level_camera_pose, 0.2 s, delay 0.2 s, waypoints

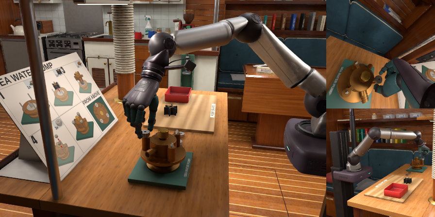R -46 317 664, 1 100 1, -52 2 -85, 18, tips 15 24 125, 15 71 126, 6 44 72, -10 40 64, -22 39 58. Base. Camera 432, 0 36 93, 100 -1 0
R488579416501600501448502415018t500500500i500500500m500500500r500500500l500500500 B500500500

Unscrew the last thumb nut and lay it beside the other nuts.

R489579416501600500410501455019t500499500i500499500m500500502l500500501
